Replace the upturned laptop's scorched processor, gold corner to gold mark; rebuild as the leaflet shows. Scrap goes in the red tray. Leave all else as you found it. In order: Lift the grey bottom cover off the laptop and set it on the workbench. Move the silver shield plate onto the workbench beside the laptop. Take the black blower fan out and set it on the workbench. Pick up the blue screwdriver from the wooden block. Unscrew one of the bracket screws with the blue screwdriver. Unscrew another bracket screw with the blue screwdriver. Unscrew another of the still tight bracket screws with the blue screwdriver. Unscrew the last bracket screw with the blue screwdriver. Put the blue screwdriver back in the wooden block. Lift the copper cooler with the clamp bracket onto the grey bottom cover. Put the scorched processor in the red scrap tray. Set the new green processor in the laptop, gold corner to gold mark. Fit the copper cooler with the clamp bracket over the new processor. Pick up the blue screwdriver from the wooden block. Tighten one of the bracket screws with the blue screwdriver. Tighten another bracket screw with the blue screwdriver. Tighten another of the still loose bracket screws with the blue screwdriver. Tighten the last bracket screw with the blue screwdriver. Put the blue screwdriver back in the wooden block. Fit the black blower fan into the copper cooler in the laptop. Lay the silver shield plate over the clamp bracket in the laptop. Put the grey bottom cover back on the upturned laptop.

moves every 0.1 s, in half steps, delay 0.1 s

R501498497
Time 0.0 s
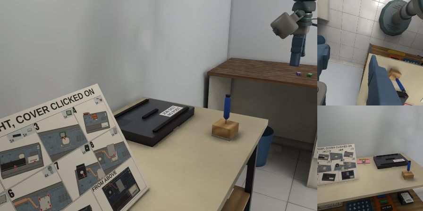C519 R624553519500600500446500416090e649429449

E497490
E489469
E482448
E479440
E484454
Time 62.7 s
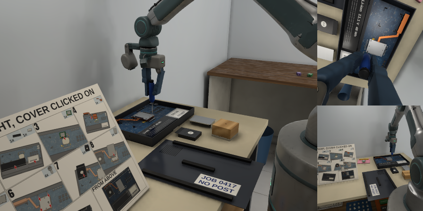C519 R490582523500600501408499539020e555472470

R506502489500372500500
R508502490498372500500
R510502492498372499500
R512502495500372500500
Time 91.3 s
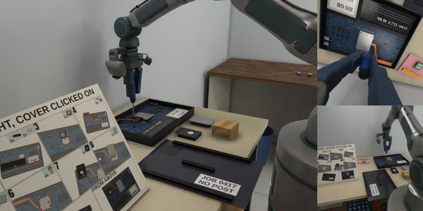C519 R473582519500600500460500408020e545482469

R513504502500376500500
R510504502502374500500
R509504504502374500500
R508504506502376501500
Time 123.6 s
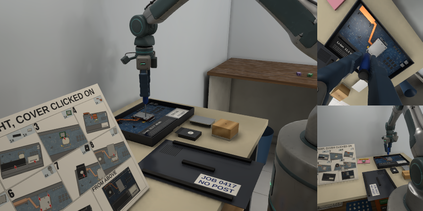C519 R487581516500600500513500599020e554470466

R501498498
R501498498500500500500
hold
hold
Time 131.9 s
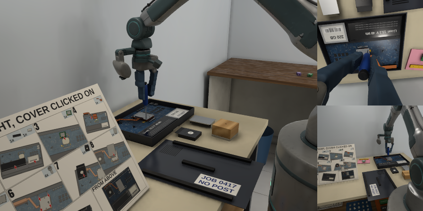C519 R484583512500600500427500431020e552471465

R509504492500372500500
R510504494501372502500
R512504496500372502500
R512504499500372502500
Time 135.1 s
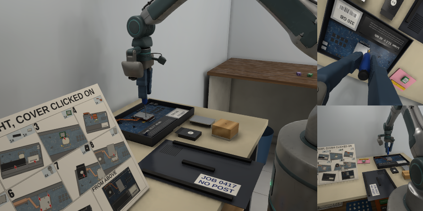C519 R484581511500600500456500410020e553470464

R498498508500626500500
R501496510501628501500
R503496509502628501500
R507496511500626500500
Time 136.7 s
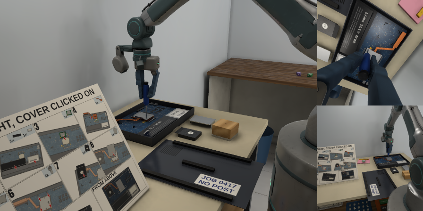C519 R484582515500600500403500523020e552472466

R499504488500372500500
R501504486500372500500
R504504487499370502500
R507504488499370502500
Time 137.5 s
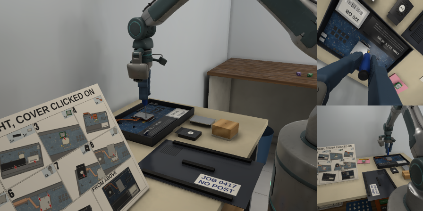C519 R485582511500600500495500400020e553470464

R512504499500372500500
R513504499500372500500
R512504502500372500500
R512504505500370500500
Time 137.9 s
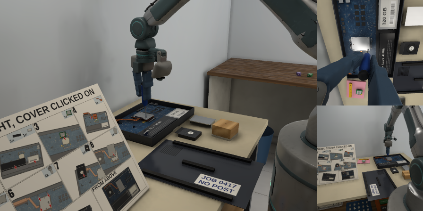C519 R487582511500600500574500432020e554469464

R510504507500370500500
R508504508500372500500
R506504509500372502500
R502502508500380500500
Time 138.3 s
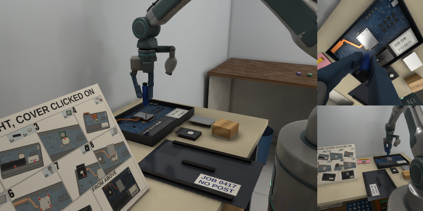C519 R489582513500600500599500514020e555469465

R501496504502420500500
R502490501502466501500
hold
R501490498
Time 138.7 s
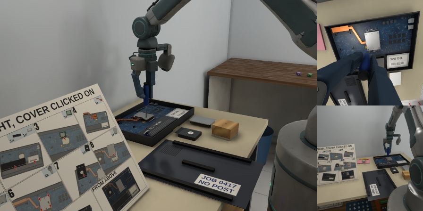C519 R489582514500600500582500557020e555469465

hold
hold
hold
R502496494500550500500
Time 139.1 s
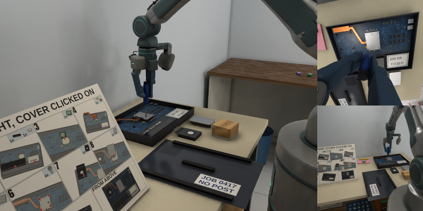C519 R489581514500600500582500557020e556468465

R502496489500598500500
R500496487501624498500
R498498487499626498500
R495498490498626500500
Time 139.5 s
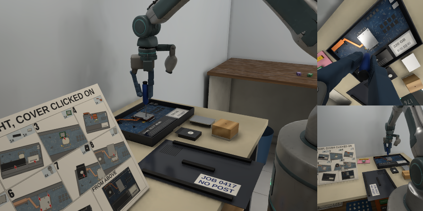C519 R489581512500600501600500496020e556467464

R493498491500626500500
R491496493500626500500
R489498495500626500500
R490498499500626500500
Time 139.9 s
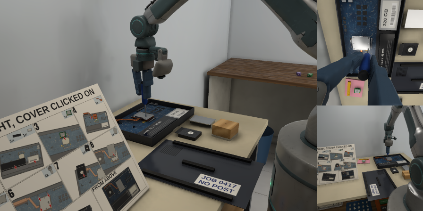C519 R487581510500600500561500421020e555468464

R490498501500628500500
R491496503500628500500
R491496505500626500500
R495496507500626500500
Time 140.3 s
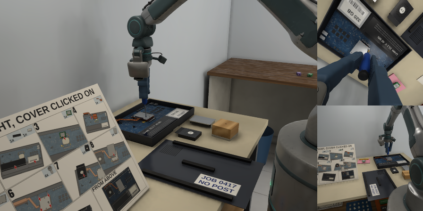C519 R485581511500600500477500403020e553469464

R496498508500626500500
R499498510500628500500
R500498511500628500500
R504498512500628500500
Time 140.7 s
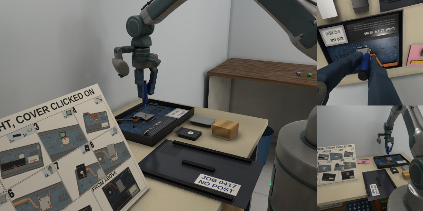C519 R484581513500600499410500456020e553471465

R507496511503626499500
R509496507502626498500
R511496505502626500500
R512500505500628500500
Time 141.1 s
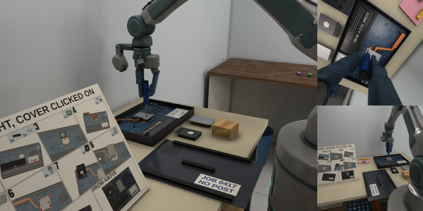C519 R485581515500600500409500541020e553471466

R511500503500618500500
R508504500500576500500
R504506498501520498500
R496506498500454500500
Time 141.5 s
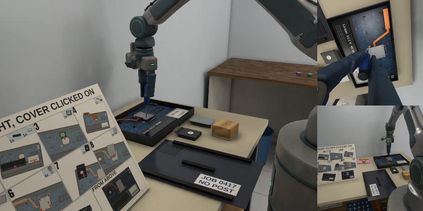C519 R486582516500600500453500588020e554471467

R491504495500404500500
R490504493500378500500
R492504491501374501500
R494504490499372503500
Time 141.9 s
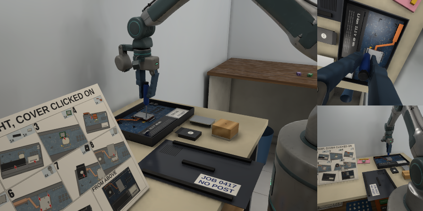C519 R485582515501600500410501543020e552472467

R496504489499372503500
R499504488498372502500
R501504488500372502500
R504504487499372502500
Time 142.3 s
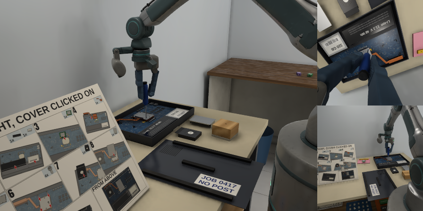C519 R484582513500600500409500458020e552472466

R506504487500372500500
R508504488500372500500
R509504492500372500500
R512504493498372501500
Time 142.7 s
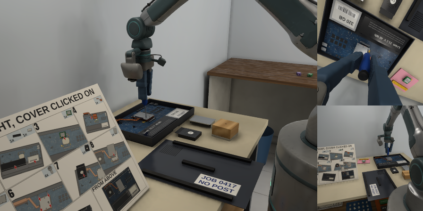C519 R485582511500600501474501403020e552470464

R514504496498372500500
R512504499500372500500
R513504500500372500500
R512504502500372500500
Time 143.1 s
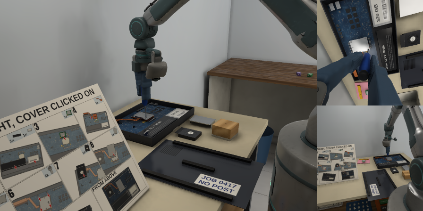C519 R487582511500600500558500419020e554469464

R512504505500372500500
R510504507501372502500
R508504508501372502500
R506504509500372502500
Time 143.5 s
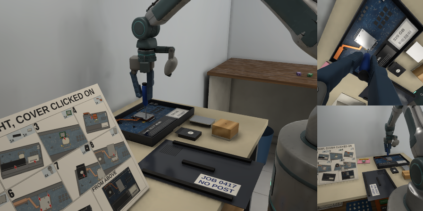C519 R489582512500600500600500493020e555469465

R502502510500380500500
R500496506502422501500
R502490501502466501500
hold
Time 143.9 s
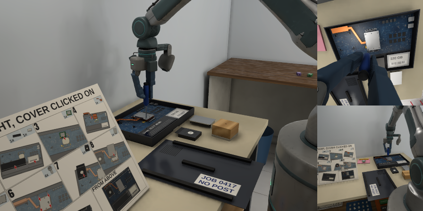C519 R489582514500600499583500556020e555469466

R501490498
R501496498
hold
hold
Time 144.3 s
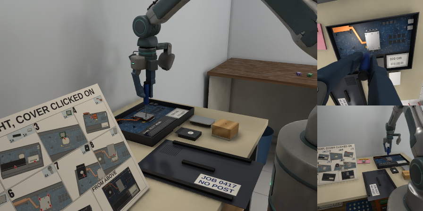C519 R489581514500600500582500557020e556468465

R502496494500550500500
R501496488500600500500
R499496486501626498500
R496496486501626498500
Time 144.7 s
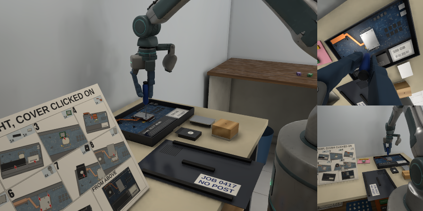C519 R489581512500600500598500517020e556468465

R495498490500626498500
R493498493500626500500
R492498495500626500500
R489496495500626500500
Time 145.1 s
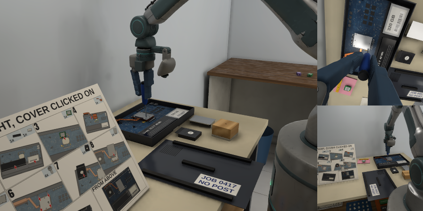C519 R487581511500600500577500436020e555468464

R489498497500626500500
R490498501500626500500
R491498503500628500500
R493496507500628500500
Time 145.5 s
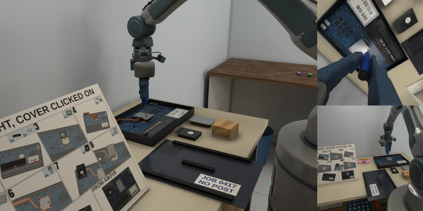C519 R485581511501600500500500400020e553469464

R495496509502628500500
R497498510502626499500
R498498508501626502500
R501498510501626501500
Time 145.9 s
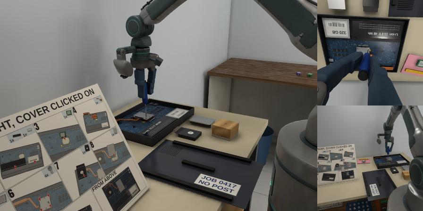C519 R484581513501600500422500437020e552471465

R505496510500628500500
R507496511501628498500
R509496509500626500500
R511498507502626500500
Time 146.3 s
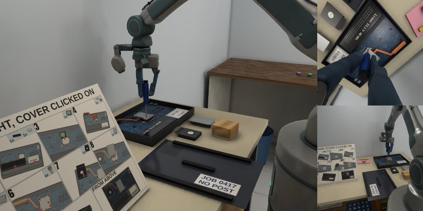C519 R484581515500600500402500520020e553471466

R512498505502626499500
R512500500502618499500
R507504499500576500500
R504506498500522500500
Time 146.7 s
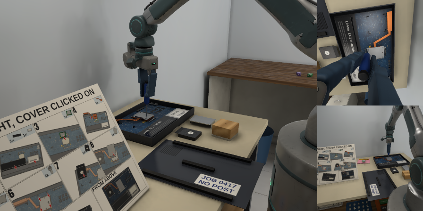C519 R486582516500600500449500586020e554471466

R496506498500454500500
R493504496500404500500
R490504493500378500500
R492504491500374500500
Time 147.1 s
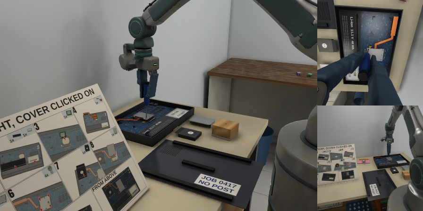C519 R485582516500600500421500562020e553472467

R494504490498372501500
R496504489499372503500
R499504488498372502500
R501504488500372502500
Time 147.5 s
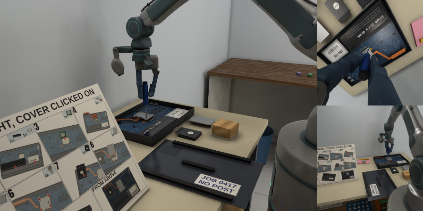C519 R484582514500600500402500479020e552472466

R504504489500372500500
R506504487499372502500
R508504488500372500500
R511504491500372500500
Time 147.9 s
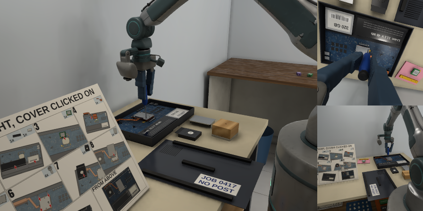C519 R484582512500600500454500411020e552471465

R512504493500372500500
R514504496498372500500
R512504499500372500500
R513504500500372500500
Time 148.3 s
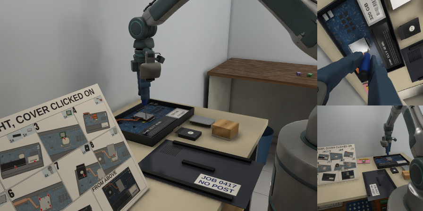C519 R486582511500600500539500408020e553469464

R512504502502372501500
R512504505500372500500
R510504507500372500500
R508504509500372500500
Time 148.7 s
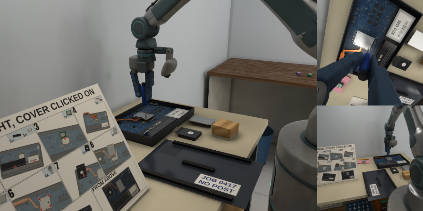C519 R488582511500600500596500471020e555469464

R506504509500372502500
R504502510502380502500
R503496505502422501500
R502490501502466501500
